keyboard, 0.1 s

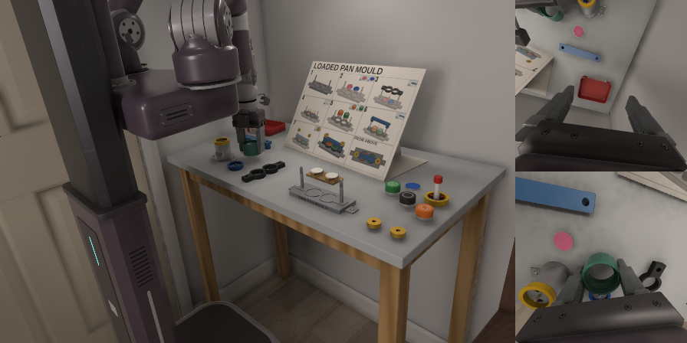R -60 407 1137, -1 100 -1, 88 0 -48, 57. L -81 215 1372, 0 100 1, -74 0 68, 94. Base. Camera 449, -4 40 92, 99 10 0

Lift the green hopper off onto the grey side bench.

R> f5 x11
